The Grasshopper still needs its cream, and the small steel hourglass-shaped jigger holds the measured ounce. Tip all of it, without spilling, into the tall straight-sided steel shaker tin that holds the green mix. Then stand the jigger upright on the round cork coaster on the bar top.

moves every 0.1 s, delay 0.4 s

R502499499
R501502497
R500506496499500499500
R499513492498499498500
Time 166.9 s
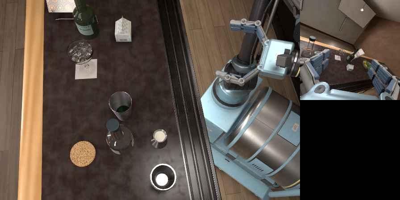C569 R549651343409521535527465590120

R497521488496498497500
R495531483495497496500
R493540480494496495500
R492546476493495494500
R492548475492495493500
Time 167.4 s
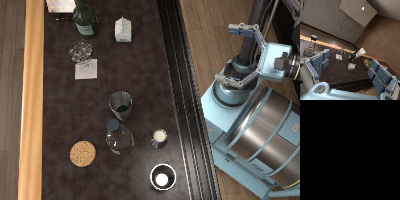C569 R549655341409524534525466591120

R492549475492495492500
R492550475492495492470
R491550475492495492500
R491549474492495492500
R491549475492495492500
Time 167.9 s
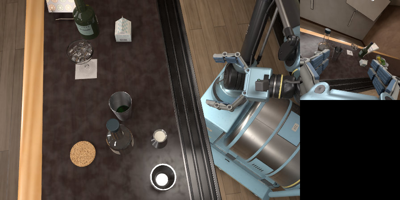C569 R545677331410536524516475596120

R491549476492495491500
R489549477492496491500
R488549477492496491500
R485548479493496491500
R483546483494496492500
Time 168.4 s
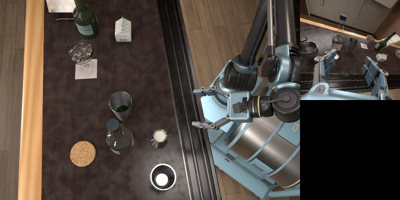C569 R539703318414550512506487599090

R482540488495497494500
R482532493
R486523496499499498500
R491514498
R496507499
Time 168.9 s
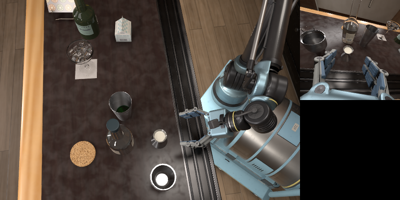C569 R531728308422562500499498600090

hold
hold
R501499499
hold
R501499498
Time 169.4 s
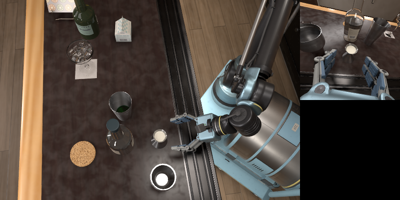C569 R526737307423564498498500600090

hold
R502499498
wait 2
R500500499
R498502499
R494505499
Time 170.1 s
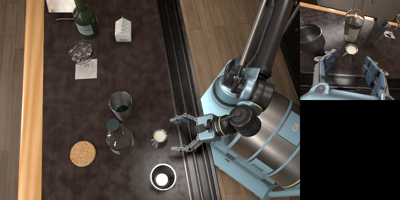C569 R526737307423564498498500600090

R488510500
R483514500
R479517500
R478518499
R479517499
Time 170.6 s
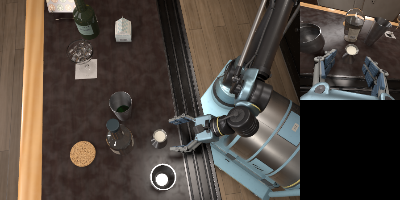C569 R524739306423564498497500600090

R483515499500500500482
R487512499
R490509500
R493505499
R496503499
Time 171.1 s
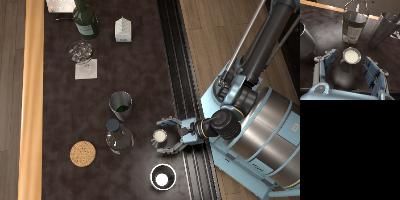C569 R512748306424564498497500600090

hold
hold
R502499499500500500486
R501500499
R501500499
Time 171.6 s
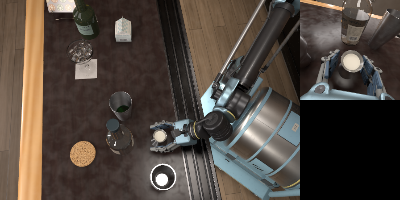C569 R508751306424564498498500600072

hold
R501499499500500500484
hold
hold
hold
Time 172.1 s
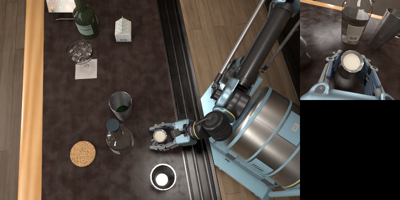C569 R508751306424564498498500600058

R502500499500500500494
hold
hold
hold
hold
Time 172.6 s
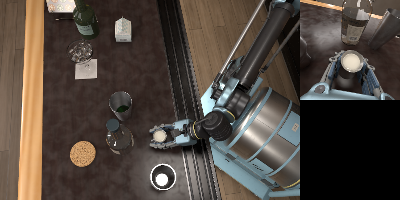C569 R508751306424564498498500600045

hold
hold
hold
hold
R501496499
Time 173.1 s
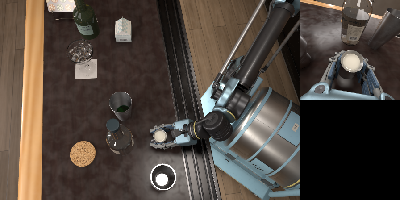C569 R508751306424564498497500600044

R501492499
R500485500
R499479502
R498470504
R497464507500501501500
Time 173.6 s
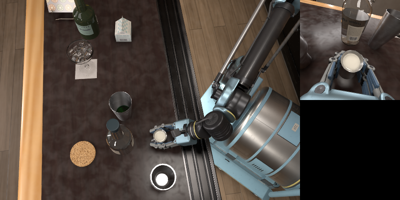C569 R508751306424564498498500600044

R494458511500503501500
R490454516500504501500
R485452520500504501500
R482454522501505501500
R478458524501506501500
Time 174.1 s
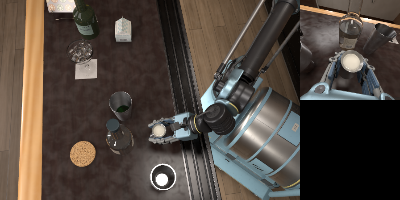C569 R506737309424565499498500600044

R473464524500506501500
R469475525500506501500
R468486523501506501500
R469497520501506501500
R472503517500505501500
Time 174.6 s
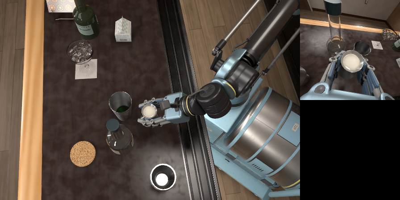C569 R496714320424565505507500600044

R477507514500504501500
R483508511501504501500
R489507507
R494504503
hold
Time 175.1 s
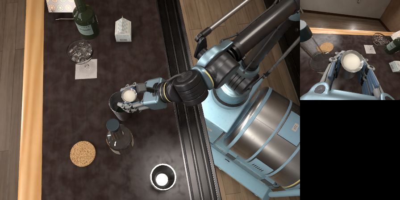C569 R480710331425565512516501599044

R500500499
hold
hold
hold
hold
